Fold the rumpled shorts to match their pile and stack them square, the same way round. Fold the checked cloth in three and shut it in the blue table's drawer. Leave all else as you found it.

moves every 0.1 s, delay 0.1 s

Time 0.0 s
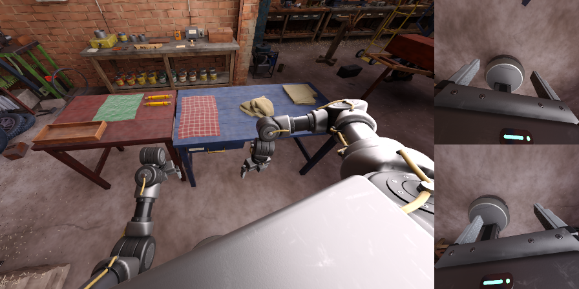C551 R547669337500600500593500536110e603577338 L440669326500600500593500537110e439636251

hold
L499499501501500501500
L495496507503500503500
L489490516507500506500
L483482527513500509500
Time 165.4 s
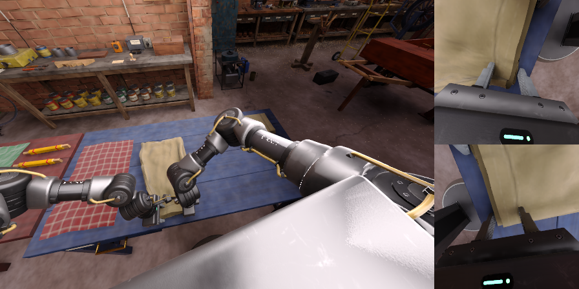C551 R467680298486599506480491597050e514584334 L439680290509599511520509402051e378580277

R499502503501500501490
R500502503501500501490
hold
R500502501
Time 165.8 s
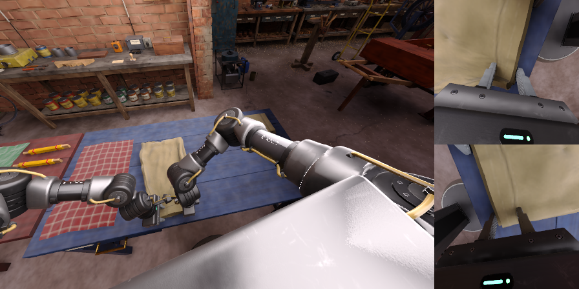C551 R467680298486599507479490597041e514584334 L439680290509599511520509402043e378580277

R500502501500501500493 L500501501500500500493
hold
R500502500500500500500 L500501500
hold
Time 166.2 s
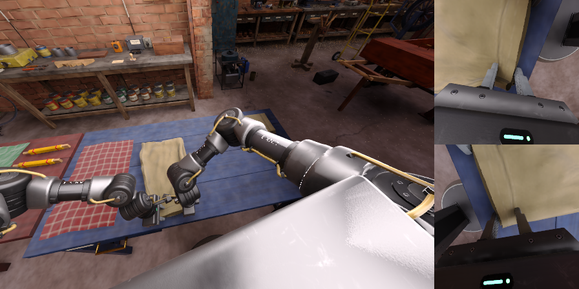C551 R467680298486599507480490597035e514584334 L439680290509599511520509402037e378580277

hold
R500502500500500500492 L500501500500500500492
hold
R501502499
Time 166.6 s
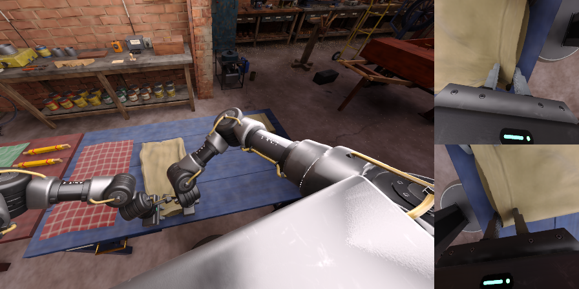C551 R467680299485599508480489597028e514584334 L439680290509599512520510403030e378580277

hold
R501502499499500499492 L500501500499500500492
hold
hold
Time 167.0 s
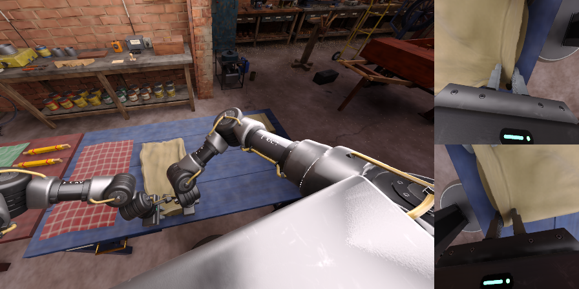C551 R467680299486599508480489597021e514584334 L439680291509599511520509402023e378580277

hold
R501503499499500500492 L500501499500500500490
L500501499500500500490
L499502499500500500493
L499502500
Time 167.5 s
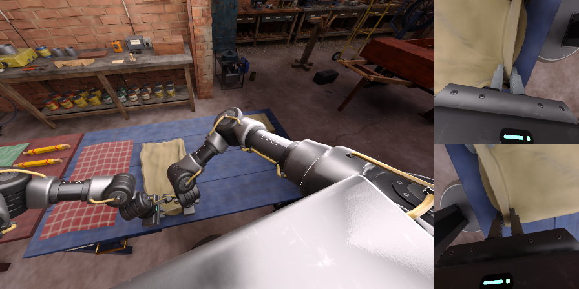C551 R467680299485599508480489597016e514584334 L439680291509599512520510403010e378580277

R501503499499500499492 L499502499499500500500
hold
hold
hold
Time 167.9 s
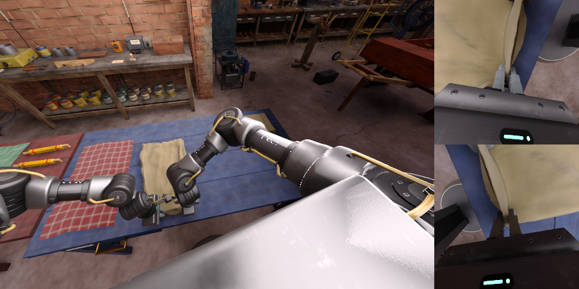C551 R467680299486599508480489597011e514584334 L439679291509599512520509403010e378580277

R501503499499500500494 L499503499499500500495
L499503499499500500495
R501504499499500499495 L499502499499500500495
R501504500499500499495
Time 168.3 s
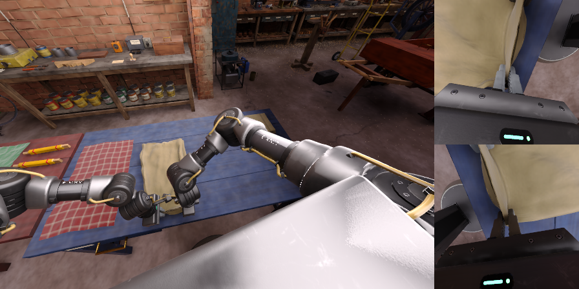C551 R467680299486599508480490597009e514584334 L439679291510599511520509403008e378580277

hold
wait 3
R501499501 L499498500
R501494502 L498493501
R500487505 L498486504
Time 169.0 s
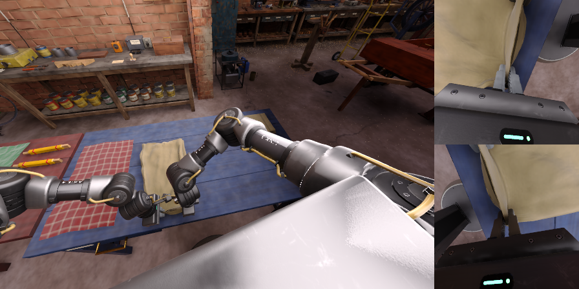C551 R467678299486599507480490598008e514583334 L439678291510599511520509402008e378578277

R500481506 L498481506
R500476507 L498476507
R500474507e499476507 L498474507e500476507
R499472508 L498472508
